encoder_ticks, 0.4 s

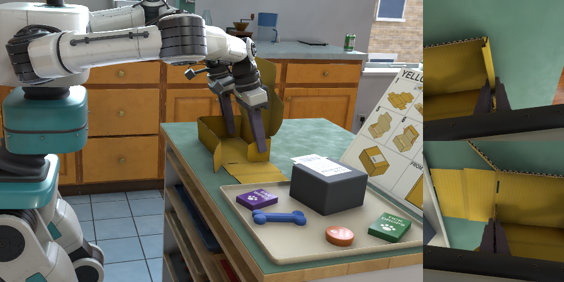R joints 104 29 -108 88 -93 70 -122, 581 -139 45, 30 1 -95, -4 100 0, 2. L joints 105 18 -110 87 -90 71 -105, 552 68 32, 27 2 -96, -9 100 0, 9. Torso joints 337. Base. Camera 187 -1207 433, 22 92 -32, 97 -22 6
3227,2380,822,3052,993,2844,660,2,3238,2250,794,3039,1019,2853,850,9,337,0,0,2048

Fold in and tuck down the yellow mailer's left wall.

3226,2379,822,3049,993,2843,658,14,3227,2250,792,3033,1020,2844,841,7,336,0,0,2048
